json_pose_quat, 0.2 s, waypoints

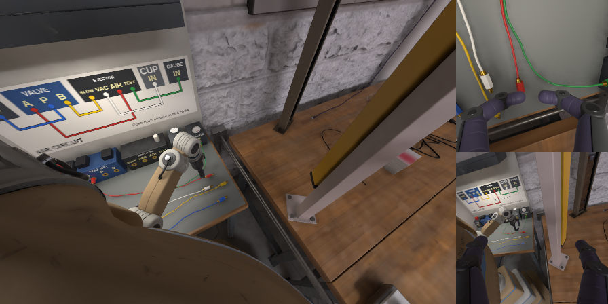R 242 -256 544, 45 78 -44, 76 -59 -27, 126, tips 0 -74 146, 0 74 147. L 371 321 71, 23 7 -97, 69 70 21, 17, tips 0 17 130, 0 -16 131. Base. Head 27 51. Camera 81 33 671, 56 29 -78, 45 -89 0
{"right": {"position": [0.242, -0.256, 0.544], "rotation": [0.330, -0.790, -0.307, -0.415], "gripper": 0.126, "thumb": [0.000, -0.074, 0.146], "index": [0.000, 0.074, 0.147]}, "left": {"position": [0.371, 0.321, 0.071], "rotation": [0.092, 0.383, 0.916, 0.076], "gripper": 0.017, "thumb": [0.000, 0.017, 0.130], "index": [0.000, -0.016, 0.131]}, "base": [0.000, 0.000, 0.000], "head": [0.472, 0.888]}

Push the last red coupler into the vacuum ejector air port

{"right": {"position": [0.241, -0.256, 0.544]}, "left": {"position": [0.382, 0.307, 0.064], "rotation": [0.104, 0.408, 0.905, 0.059], "index": [0.000, -0.017, 0.131]}}
